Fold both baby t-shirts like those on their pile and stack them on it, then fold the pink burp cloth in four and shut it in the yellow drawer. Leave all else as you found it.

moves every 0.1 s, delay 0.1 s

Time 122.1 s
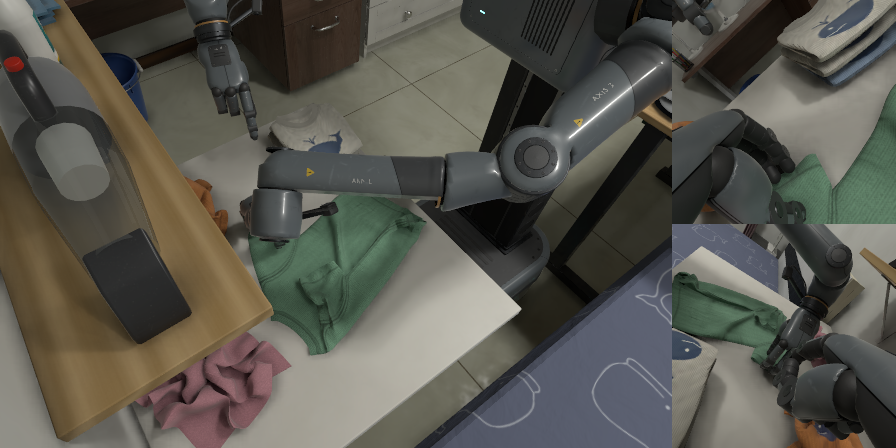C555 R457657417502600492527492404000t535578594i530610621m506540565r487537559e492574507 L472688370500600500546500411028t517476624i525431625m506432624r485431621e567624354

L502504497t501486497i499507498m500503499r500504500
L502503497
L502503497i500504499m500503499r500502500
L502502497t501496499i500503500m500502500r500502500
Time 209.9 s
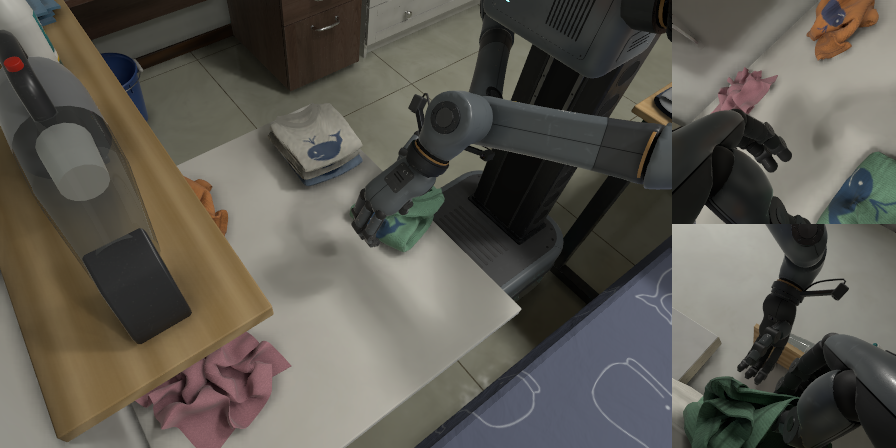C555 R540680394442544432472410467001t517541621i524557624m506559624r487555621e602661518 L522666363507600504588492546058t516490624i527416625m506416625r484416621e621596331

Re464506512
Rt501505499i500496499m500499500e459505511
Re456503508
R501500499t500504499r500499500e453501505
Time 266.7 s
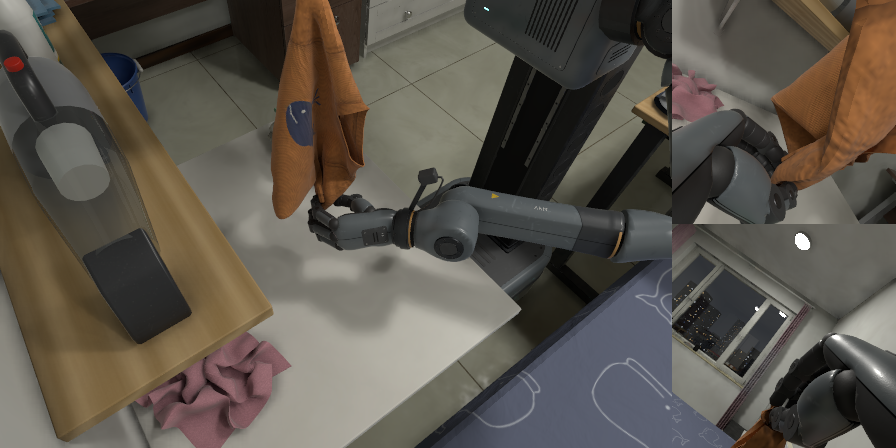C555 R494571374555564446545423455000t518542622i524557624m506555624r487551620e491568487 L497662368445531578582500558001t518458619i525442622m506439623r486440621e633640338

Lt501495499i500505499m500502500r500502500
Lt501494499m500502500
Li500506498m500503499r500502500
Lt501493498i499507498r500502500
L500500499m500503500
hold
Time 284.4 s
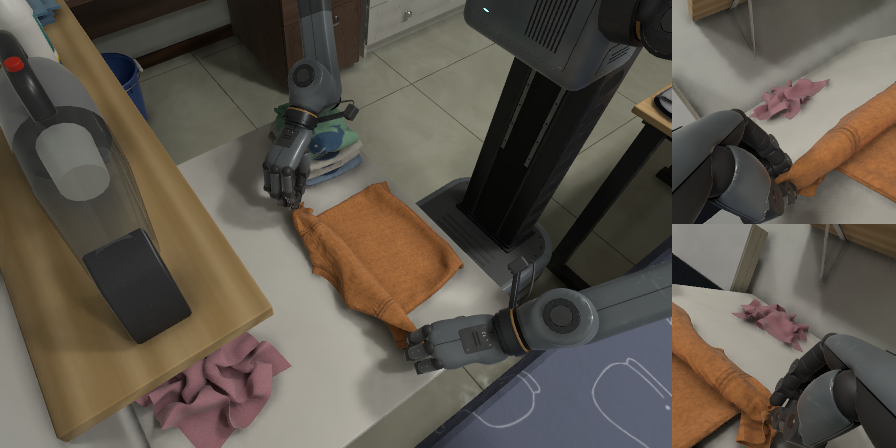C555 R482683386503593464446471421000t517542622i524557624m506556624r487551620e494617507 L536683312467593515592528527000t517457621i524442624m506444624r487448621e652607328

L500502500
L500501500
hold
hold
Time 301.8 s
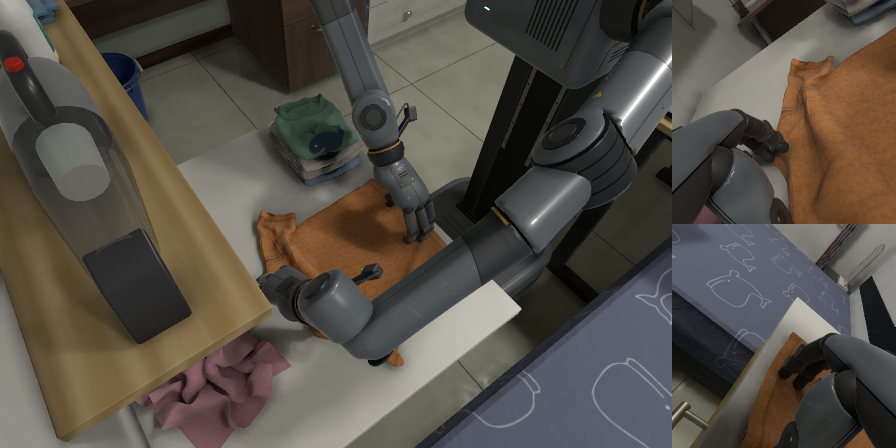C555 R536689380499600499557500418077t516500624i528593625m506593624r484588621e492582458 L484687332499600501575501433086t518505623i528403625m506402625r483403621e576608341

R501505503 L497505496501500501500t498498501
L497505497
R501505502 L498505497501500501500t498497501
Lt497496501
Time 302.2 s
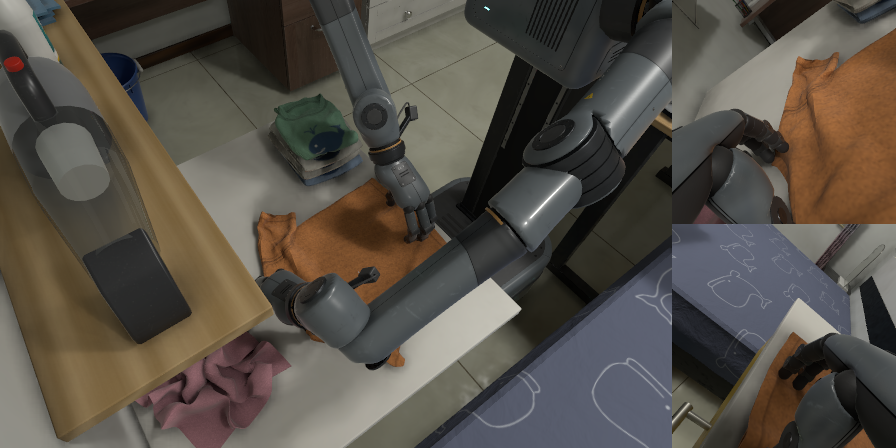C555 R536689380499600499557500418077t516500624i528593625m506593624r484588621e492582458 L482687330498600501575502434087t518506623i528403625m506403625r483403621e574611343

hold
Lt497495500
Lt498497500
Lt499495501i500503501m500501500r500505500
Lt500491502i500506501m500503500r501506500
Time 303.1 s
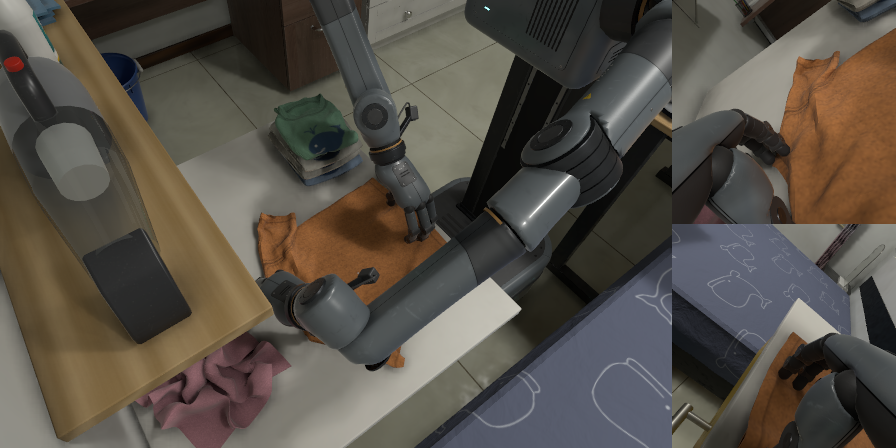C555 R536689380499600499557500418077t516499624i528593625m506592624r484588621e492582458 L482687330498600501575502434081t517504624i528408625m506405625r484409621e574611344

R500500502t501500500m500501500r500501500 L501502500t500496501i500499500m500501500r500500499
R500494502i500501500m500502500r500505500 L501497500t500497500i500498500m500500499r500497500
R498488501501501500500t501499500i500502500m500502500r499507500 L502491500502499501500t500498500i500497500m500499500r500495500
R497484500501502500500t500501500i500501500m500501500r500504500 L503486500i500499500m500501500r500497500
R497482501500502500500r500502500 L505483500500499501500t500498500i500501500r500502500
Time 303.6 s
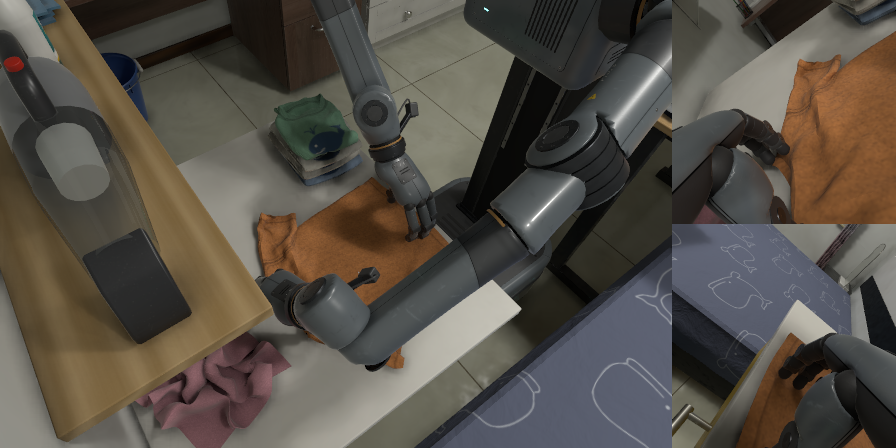C555 R536687381499600499557500418078t517499624i528593625m506594624r483591621e492579459 L482686330498600502575502434079t517502624i528406625m506405624r483408621e575609341

R496482501500503500500i500497500m500497500r500498500 L506484500500498500500t500493501i500505500m500503500r500505500
R493483501500504500500t500502500m500499500 L507485498500497500500t500499500i500501500r500501500
R491484500500505500500t500507500i500495500m500497500r500495500 L509485497500497500500t500499500m500501500r500502500e513477489
R486484501500506500500t500503500m500496500r500497500 L514484494501496500500t500494500i500503500m500502500
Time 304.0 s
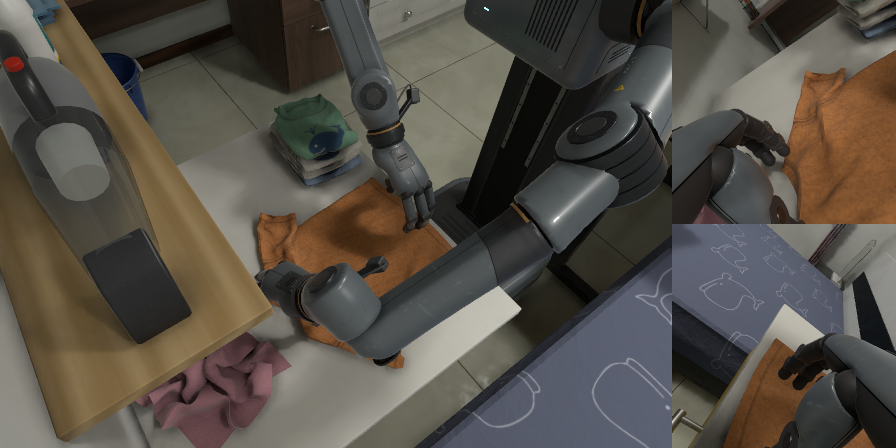C555 R535680381499600500554500416076t517500624i528593625m506593624r483593621e493572461 L485680330498600502577503436073t517498624i528409625m506407624r484410621e580601336

R481484502500508500500t500502500m500498500r501494500 L520485492501495500500t500498500m500505500r500504500
R475484503499510499500t500507500i500494500m500497500 L527486489501493501500t500497500i500504500m500505500r500505500
R470484504498511499500t500503500m500496500 L532485486500492501500t500496499i500504500m500505500r500505500
R464485504498513500500t500504500i499494500m500495500r500495500 L536486483500491501500t500493500i500504500m500505500r500505500
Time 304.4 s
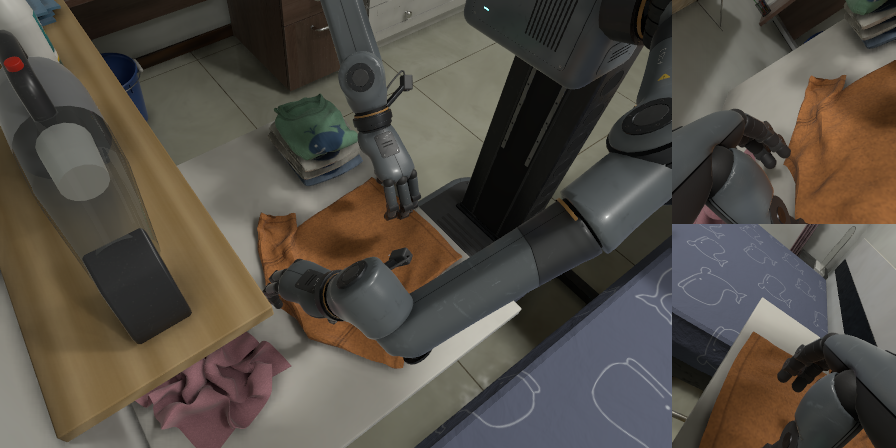C555 R526672382500600499543499410066t517506624i527587625m506590624r484586621e493566467 L493672326496600503582504443067t517495624i527411625m506412624r484413621e590591330

R461486504498514500500t500503500i499495500m500493500 L539487481501490501500t500496500i499506500m500507500r500505500
R459488505498515499500i499495500m500495500r500495500 L542489479501489501500t500496500m500505500r500505500
R458489505498515499500t500505500i500495500m500494500r500495500 L543490478501489501500t500495500i499506500m500505500r500505500
R458490504498515500500t500510500i500495500m500495500r500495500 L542491479501490500500t500491500i500505500m500505500r500505500
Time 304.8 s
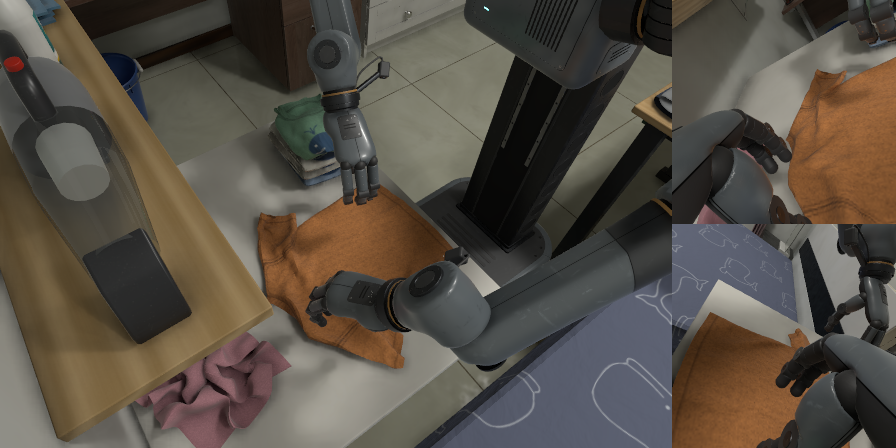C555 R512666383500600496526496404055t517510624i527581625m506583624r484582621e492564478 L508667319494600502589506454055t517489624i527417625m506418625r484419621e609582324

R459491504498514500500t500511500i500495500m500494500r500495500 L541492479501490500500t500490500i499506500m500507500r500505500
R461493504498514500500t500509500i500495500m500495500r500495500 L538493481501490501500t500495500i499505500r500505500
R465495504498512500500t500503500i500495500m500495500r500495500 L534495483501491501500t500497500i499506500m500505500r500505500
R478497503499508501500t500502500m500495500r500496500 L521497489500495500500t499500500i500503500m500501500r500504500
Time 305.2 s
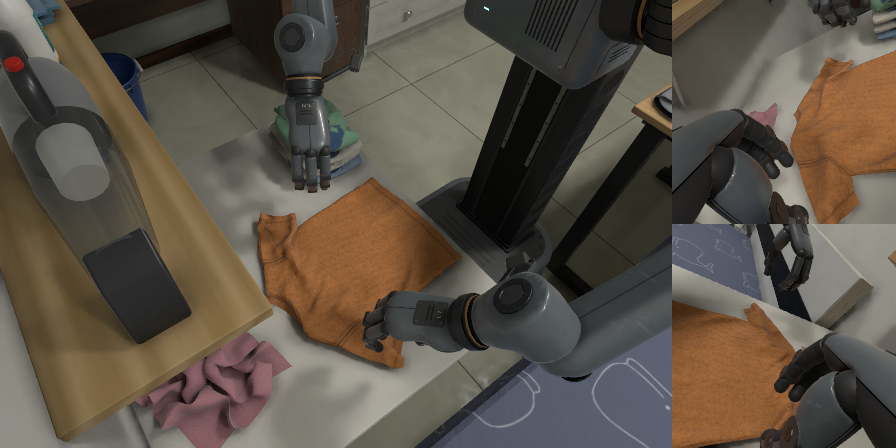C555 R494662385500600493504493400039t517520624i526574625m506576624r485575621e492564486 L526663310492600502595508469039t517480624i526424625m506425625r485425621e627578324

Rt500502499i500499500m500499500 L508499496t500494499i500504499m500501500
R499500500t500507499i500497500m500499500 Lt500498500i500502500m500502500
Rt500501500i500499500 Lt500496499i500503499
Ri500499500m500499500r500499500 L498500501t500501500i500501500
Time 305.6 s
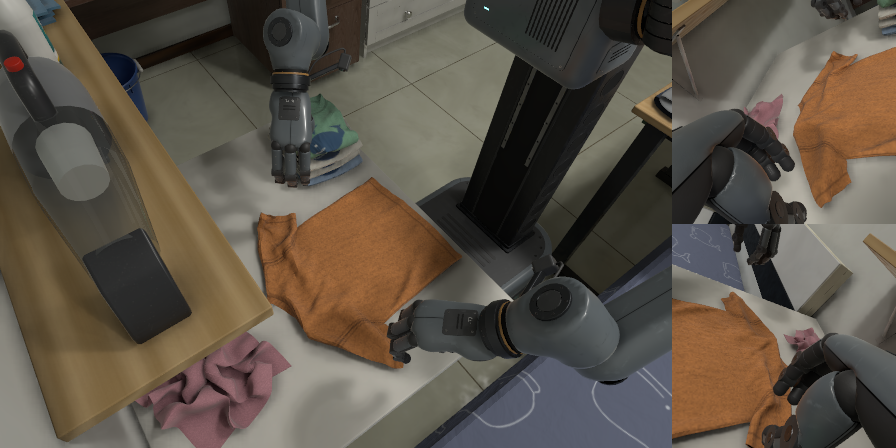C555 R486661386499600492495492401030t517525623i526570625m506572624r485571621e492565488 L533662306492600502596509475031t517476623i526429624m506428625r485429621e633577324

R504499502499501500500m500497500 L491500511500504500500
R507498505499502500500t500499500i500499500m500498500r500498500 L481500522500509499500t500501500m500501500r500501500
R508499508499503500500t500502500m500501500 L474500530500513499500t500497500i500501500
R508499508499504500500t500507499i500497500m500500499r500498500e500504512 L471501533500514499500t500499500
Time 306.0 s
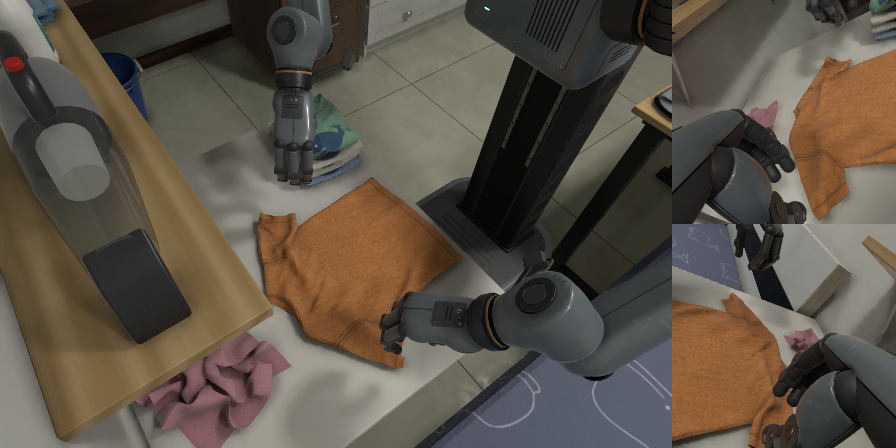C555 R488660387498600491493491401028t517525624i526569625m506570624r485570621e491566490 L529663311492600503595508469030t517476623i526430624m506430624r485430621e629577324

R509498508499504500500t500501500i500499500m500499500e501503511 L471502536500514499500t500497500i500501500m500501500
R510497508499504500500t500504499i500497499m500497500r500498500e501505513 L470501536499514499500t500501500i500499500m500499500
R511498509499504500500t500499500i500499500m500500501e501507514 L470502537499515499500i500500501m500501500e462500504
R510498509499504500500t500500501i500498500m500496500r500498500e501507513 L469503537499516499500
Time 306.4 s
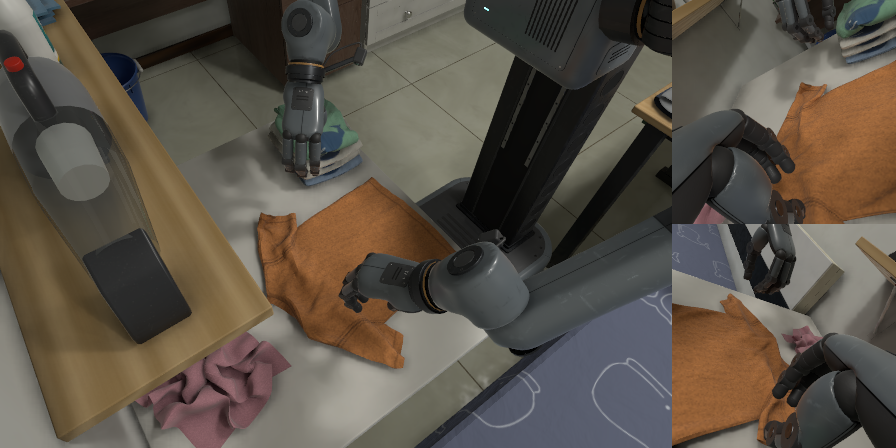C555 R491660390498599489487489401023t517528623i525567624m506569624r486567621e492568496 L517663326495600503586506449027t517474623i526431624m506431624r485430621e615579324

R510498509499504500500t500502500i500499500m500499500r500498500e501507513 L468504538499515499500i500501500m500501500
R510498509499505500500t500500501m500499500r500498500e502506511 L468505538499515499500
R511498508499505500500t500501500r500498500e502506510 L470505537499515500500
R511499508499505500500t500506499i500498500m500498500r500498500e501506511 L471506535499515500500t500499500r500501500
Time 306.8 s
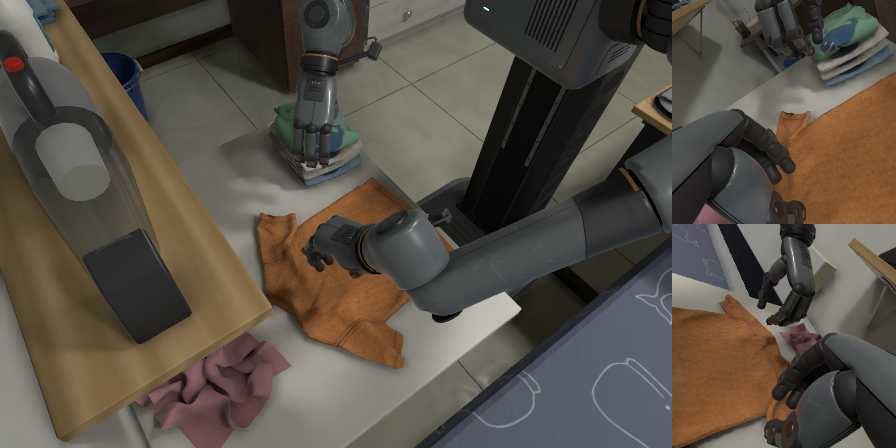C555 R496659394496599488480487403020t517530624i525565624m506567624r486565621e492571502 L503665342498600502572503431028t517476623i525432625m506431624r485430621e598580327

R510498508499504500500t500502500m500496500e501506511 L472507533499514499500
R509498508499504500500t500504499i500499500m500499500r500498500 L473508532499513499500
R509499508499505500500t500499500m500499500 L475509530500512500500
R508499507499505500500t500501500r500498500 L478509527500512500500
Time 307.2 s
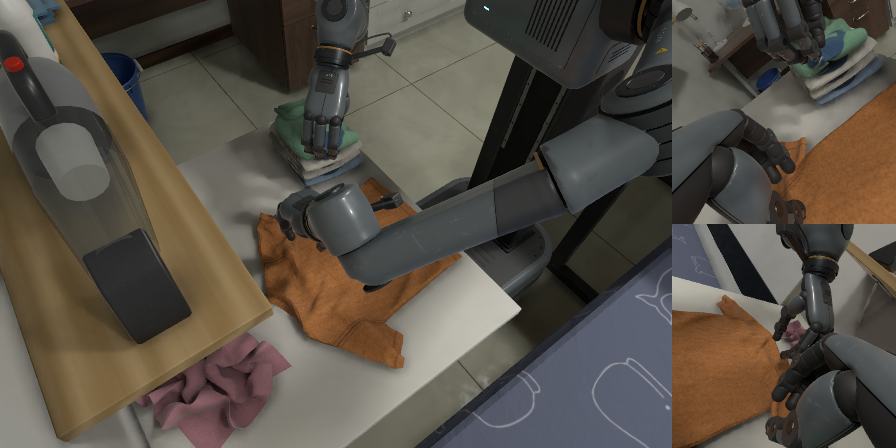C555 R500658398496599487474486405015t517533623i525563624m506564625r486563621e493574506 L490668357500600501556501417027t517475623i525432625m506431624r485431621e581586335

R508499506499505500500t501506498i500497499m500497499r500499500 L481509523499510500500
R507498505499504501500t500500501i500497500m500496500r500499500 L483509521499509500500
R507499505499504501500t500501500i500501500m500499500 L485510518499508501500
R506499505499504500500t499497501i500502501m500500501r500499500 L488510515500507501500
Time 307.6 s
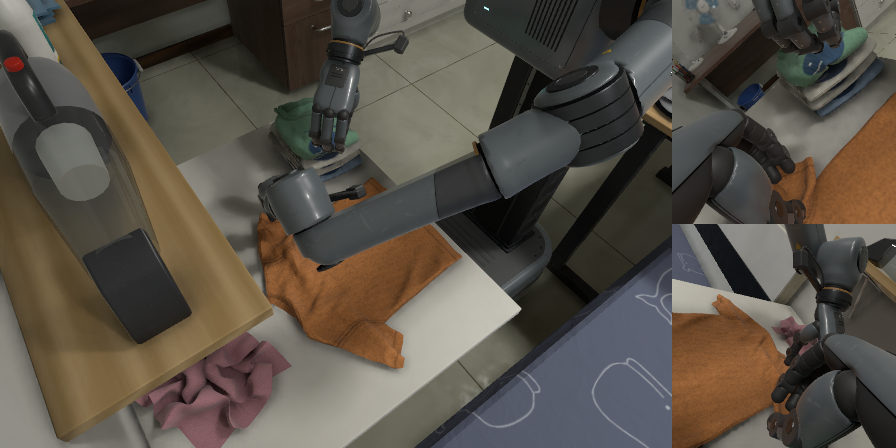C555 R503657400494599485467484407010t517536623i525561624m506562624r486561621e493576509 L482672367501600501542500409027t517475623i525432625m506431624r485431621e570593345

R506500504499504500500t500499500 L491510511500506500500
R505500503499504501500t500504499i500498500m500498500r500499500 L493510508500505500500
R504500503499504501500t500500501i500497500e500499499 L495512506500504500500
R503500503499503500500t500503499m500498499e501495497 L496513505500503500500
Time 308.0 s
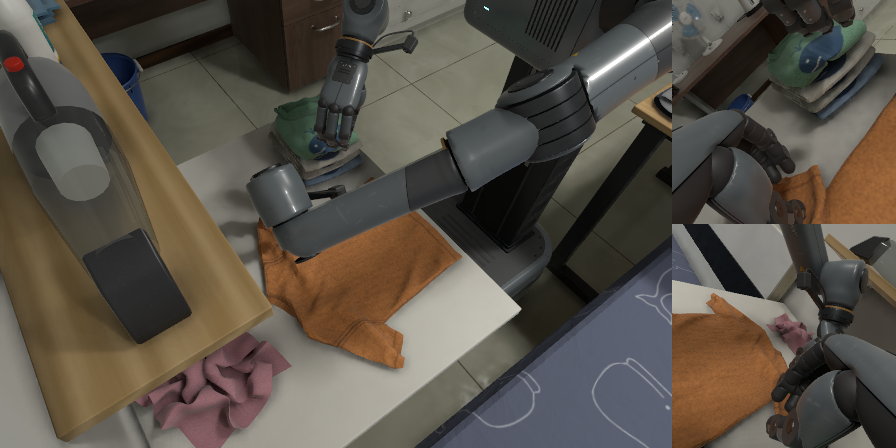C555 R505657402492598484461482409011t517535623i525563624m506562625r486560621e493577511 L477676373500600500533500406027t517475623i525432625m506431624r485431621e564600352

R504500502499503500500t500498500m500499500e500488493 L496514505500503501500
R504501502499503500500t500499500i500498500m500499500e500483489 L497514504500503501500
R503501501499502501500i500499500e500482488 L498515503499502500500
R501500501499502501500e501484489 L498515502
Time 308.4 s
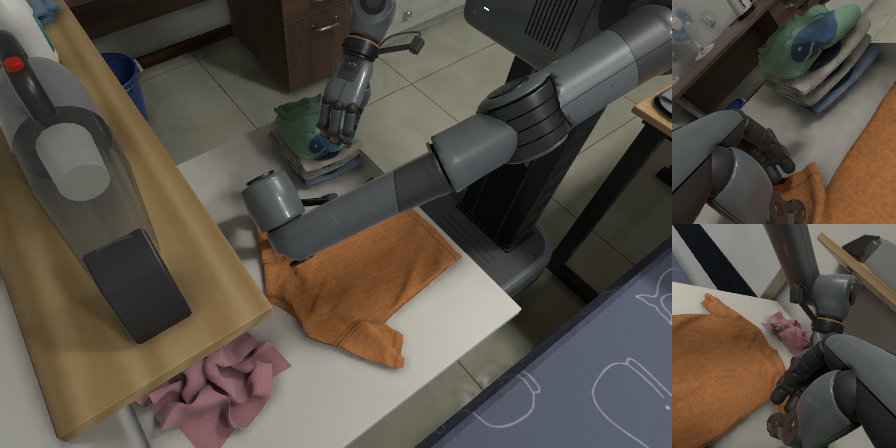C555 R507657403491598482457480412009t517535623i525560625m506560625r486560621e494573508 L476682375500600501528501404027t517475623i525432625m506431624r485431621e561608359

R501500501499502500500e501486490 L498514501500501500500
R501500502500502500500e501489492 L499512501
Re501494495 L500507501
hold
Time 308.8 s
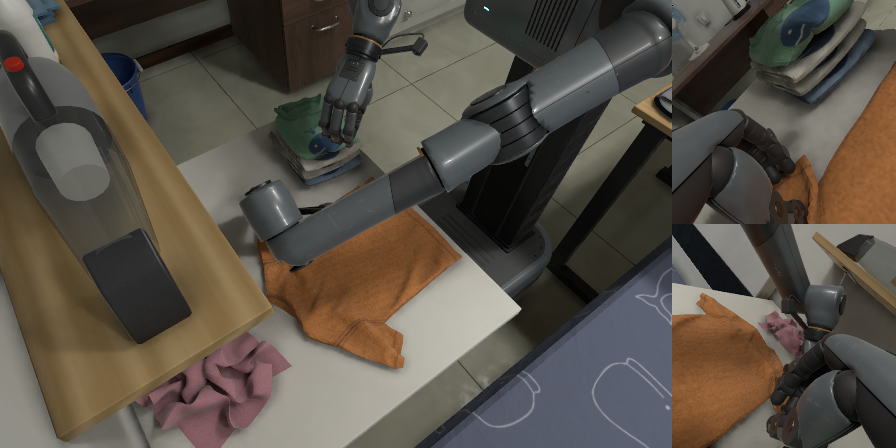C555 R507657403490598481455479413009t517534623i525559625m506559624r486560621e494567504 L475687375500600500527500404026t517475623i525432625m506432624r485431621e560617367

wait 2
Lm500500501
hold
R498501499
L501505500t499499501m500499501
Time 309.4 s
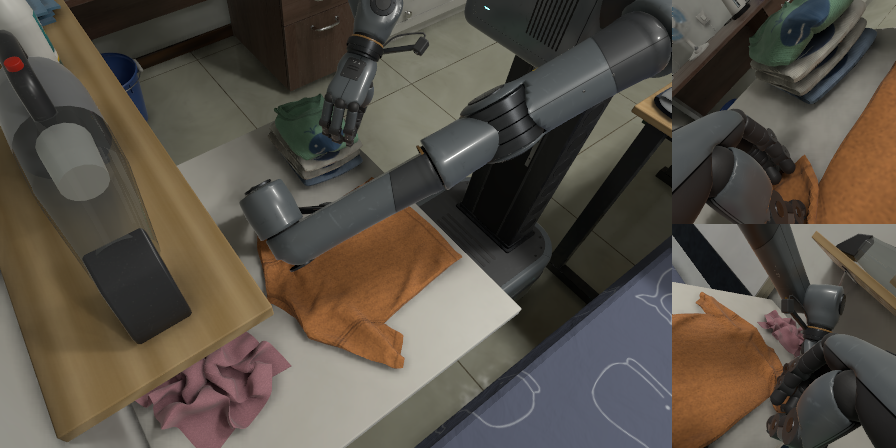C555 R508657404489598482455479413009t517534623i525559625m506559624r486560621e494566503 L475687375500600500527500404026t517475623i525432625m506432624r485431621e560618368

Li500501500
hold
Lt499499500
Lt499496499m500501500r500505500
Lt500492498i500503499m500502499r501507500e501498496
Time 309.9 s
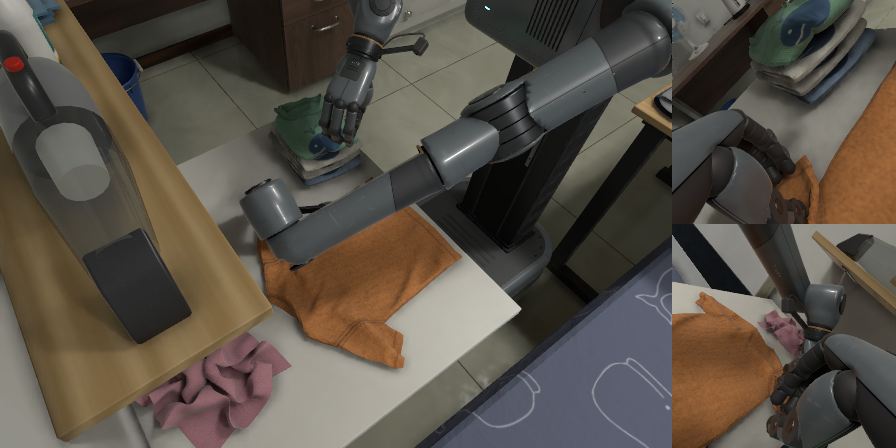C555 R508657404489598482455479413009t517534623i525559625m506559624r486560621e494566503 L475687375500600500527500404026t517475624i525433625m506432625r485431621e560618368

L501505499t501488497i500505499m500503499
L502504498t502483495i499508498m500504499
Lt501486495i499507498m500504499
Lt501490497i500506499r500501500
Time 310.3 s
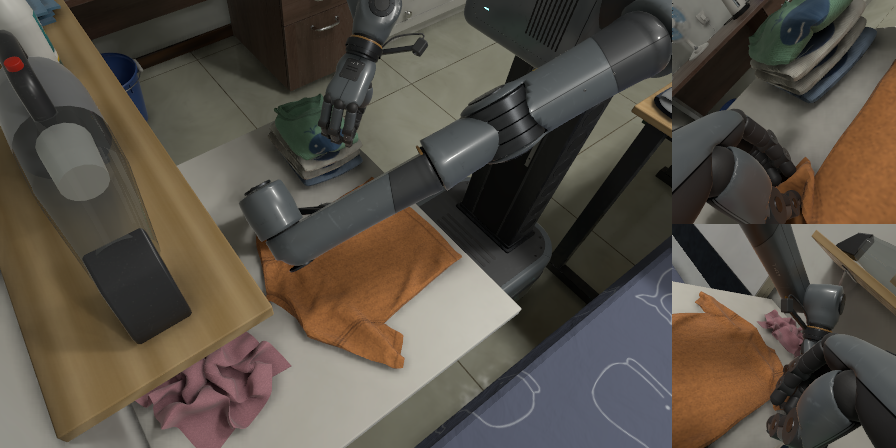C555 R507657404490598482455479413009t517534623i525559625m506559624r486560621e494566503 L475688375500600500527500404010t518463621i525438623m506436623r486438621e560617367

L501502498m500502500r500501500
L501502498i500504499m500502500r500502500
Lt500495499m500503500r500502500
L501502499i500505499r500502500
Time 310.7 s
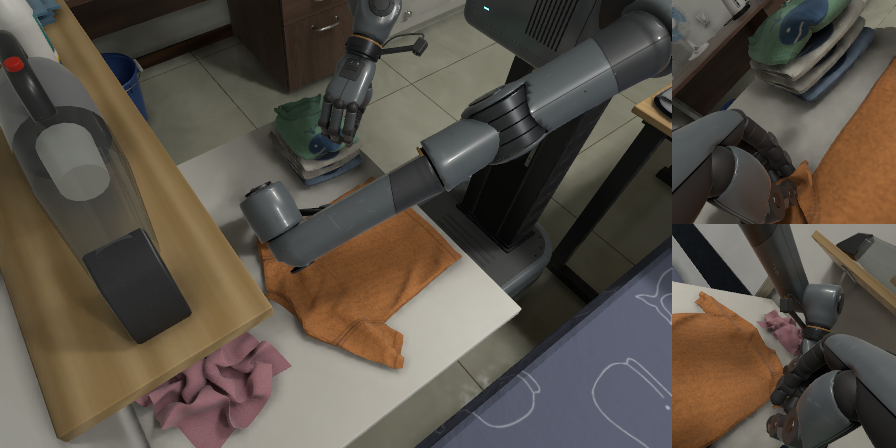C555 R507657404490598482455479413009t517534623i525559625m506559624r486560621e494566503 L475688375500600500527500404000t518456619i525441623m506439622r486439621e560617367

Lm500502500r500502500
L501502498t501494498i500506498m500502500r500502500
Lm500503500r500502500
Li499506498
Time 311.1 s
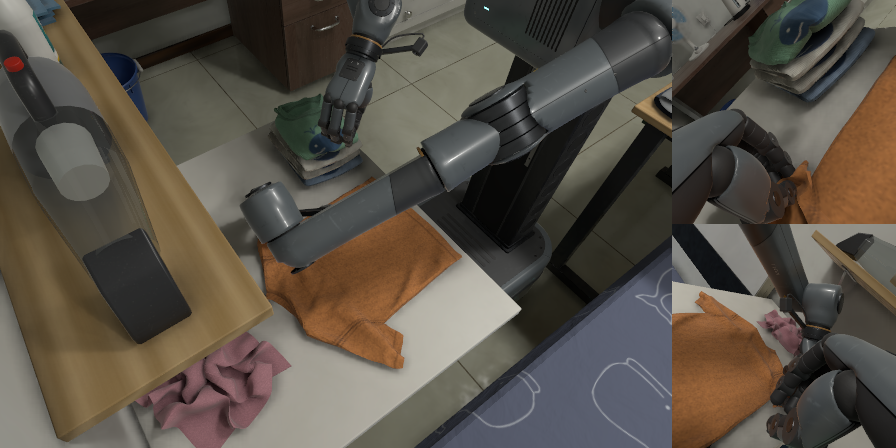C555 R507657404490598482455479413009t517534623i525559625m506559624r486560621e494566503 L475688375500600500527500404000t518456620i525441623m506441623r486442621e560617367

Lt501493498
Li499507498
Lr500501500
L501503499t501493497i499508498m500503500
Lt501492497r500501500
Lr500501500
Li499508497m500503499r500501500
Lr500501500
Lr500501500
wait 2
L503500497502499500500
